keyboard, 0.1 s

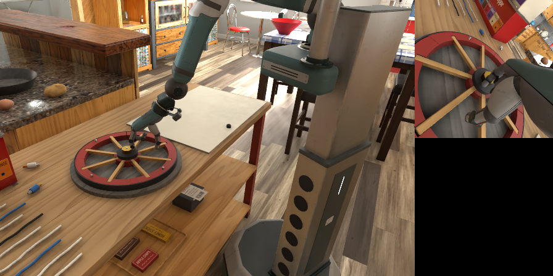R -193 553 899, 0 100 -1, -98 0 -21, 42, tips 15 5 124, 16 81 125, 6 44 74. Base. Camera 617, 2 49 87, 100 -5 0

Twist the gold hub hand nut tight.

> a3 r1 s5 z3 index 0 1 0
